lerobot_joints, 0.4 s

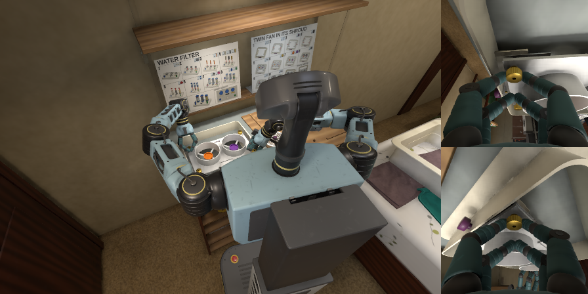R joints 78 47 -90 122 -108 61 106, 431 -48 75, 22 39 -90, -87 49 0, 17, tips 19 -17 131, 19 17 130, -19 7 127, -19 -5 127. L joints 92 30 -110 53 -64 100 -63, 513 254 75, -45 -5 -89, 10 -99 1, 17, tips 19 16 130, 19 -17 131, -19 -6 127, -19 6 127. Torso joints 649. Base. Camera -240 205 828, 69 -10 -72, -20 -98 -6
{"right_j1.pos": 77.8, "right_j2.pos": 47.4, "right_j3.pos": -89.5, "right_j4.pos": 121.6, "right_j5.pos": -108.5, "right_j6.pos": 61.5, "right_j7.pos": 105.9, "right_grip.pos": 15, "right_thumb_x.pos": 18.8, "right_thumb_y.pos": -17.0, "right_thumb_z.pos": 130.9, "right_index_x.pos": 18.6, "right_index_y.pos": 16.5, "right_index_z.pos": 130.5, "right_middle_x.pos": -18.6, "right_middle_y.pos": 6.9, "right_middle_z.pos": 127.1, "right_ring_x.pos": -18.6, "right_ring_y.pos": -4.7, "right_ring_z.pos": 126.7, "left_j1.pos": 92.4, "left_j2.pos": 29.6, "left_j3.pos": -110.0, "left_j4.pos": 53.0, "left_j5.pos": -64.4, "left_j6.pos": 99.9, "left_j7.pos": -63.2, "left_grip.pos": 15, "left_thumb_x.pos": 18.7, "left_thumb_y.pos": 16.1, "left_thumb_z.pos": 130.4, "left_index_x.pos": 18.6, "left_index_y.pos": -17.4, "left_index_z.pos": 130.8, "left_middle_x.pos": -18.6, "left_middle_y.pos": -5.8, "left_middle_z.pos": 127.1, "left_ring_x.pos": -18.6, "left_ring_y.pos": 5.8, "left_ring_z.pos": 127.1, "t1.pos": 649.2, "forward.pos": 0.0, "left.pos": 0.0, "turn_left.pos": 0.0}

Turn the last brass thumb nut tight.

{"right_j1.pos": 77.8, "right_j2.pos": 47.4, "right_j3.pos": -89.5, "right_j4.pos": 121.6, "right_j5.pos": -108.4, "right_j6.pos": 61.4, "right_j7.pos": 105.8, "right_grip.pos": 2, "right_thumb_x.pos": 18.7, "right_thumb_y.pos": -3.8, "right_thumb_z.pos": 125.8, "right_index_x.pos": 18.6, "right_index_y.pos": -4.3, "right_index_z.pos": 120.6, "right_middle_x.pos": -18.6, "right_middle_y.pos": -1.9, "right_middle_z.pos": 123.5, "right_ring_x.pos": -18.6, "right_ring_y.pos": 3.9, "right_ring_z.pos": 122.5, "left_j1.pos": 99.2, "left_j2.pos": 38.1, "left_j3.pos": -113.2, "left_j4.pos": 78.8, "left_j5.pos": -81.8, "left_j6.pos": 88.5, "left_j7.pos": -99.9, "left_grip.pos": 2, "left_thumb_x.pos": 18.5, "left_thumb_y.pos": 3.4, "left_thumb_z.pos": 125.6, "left_index_x.pos": 18.6, "left_index_y.pos": 3.2, "left_index_z.pos": 122.5, "left_middle_x.pos": -18.6, "left_middle_y.pos": 3.2, "left_middle_z.pos": 122.7, "left_ring_x.pos": -18.6, "left_ring_y.pos": -3.1, "left_ring_z.pos": 122.8, "t1.pos": 648.9, "forward.pos": 0.1, "left.pos": -0.1, "turn_left.pos": 0.0}
